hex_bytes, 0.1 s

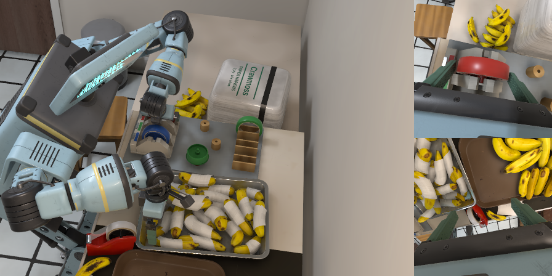R -68 1233 875, 0 100 0, -16 0 -99, 110. L -91 1422 1474, 9 81 58, 99 1 -17, 106. Base. Camera 2263, 4 72 69, 100 -5 0

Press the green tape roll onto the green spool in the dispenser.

80080080080080080000088E8237447F67FA7FA092800800800
